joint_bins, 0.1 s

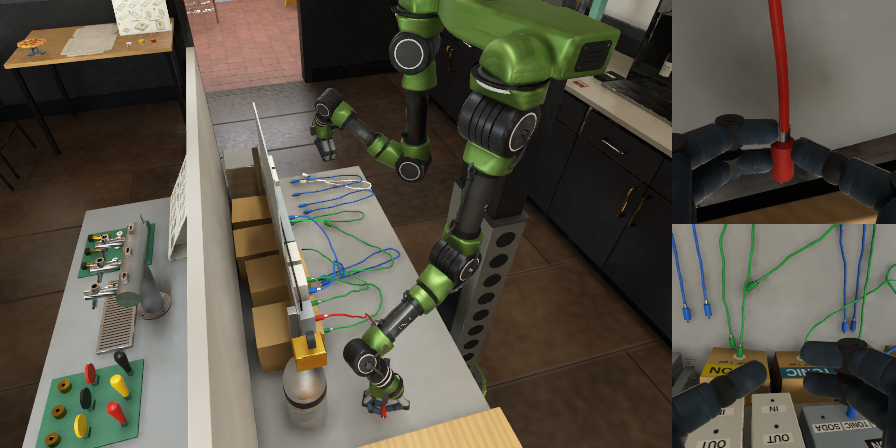R joints 38 -11 135 -17 -99 -146, 308 -416 351, 0 18 -98, -21 96 17, 22, tips 0 -20 130, 12 19 131, -12 20 131. L joints 22 0 69 -31 -95 -41, 345 398 42, 3 7 -100, -91 42 0, 8, tips 0 13 127, 12 -11 129, -12 -13 130. Torso joints 816. Base. Camera 590 912 1229, -17 -73 -66, -97 25 -2

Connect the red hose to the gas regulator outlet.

128 128 128 128 128 128 45 128 128 128 128 128 128 128 128 128 124 120 150 122 126 106 0 128 128 128 128 128 128 128 128 128 128 128 128 128
